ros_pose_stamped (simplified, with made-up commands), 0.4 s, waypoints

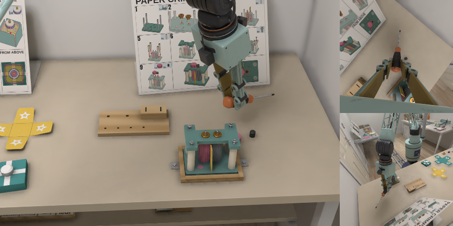R 655 -723 121, 15 -25 -96, -84 -55 1, 32. Base. Camera -322 -510 869, 77 -3 -63, -5 -100 0
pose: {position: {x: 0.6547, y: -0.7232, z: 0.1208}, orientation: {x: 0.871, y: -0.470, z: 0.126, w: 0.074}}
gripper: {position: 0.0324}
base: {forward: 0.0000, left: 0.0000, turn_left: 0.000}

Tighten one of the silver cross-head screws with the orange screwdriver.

pose: {position: {x: 0.6383, y: -0.7165, z: 0.1537}, orientation: {x: 0.961, y: -0.273, z: 0.045, w: 0.014}}
gripper: {position: 0.0245}
base: {forward: -0.0005, left: 0.0000, turn_left: 0.000}
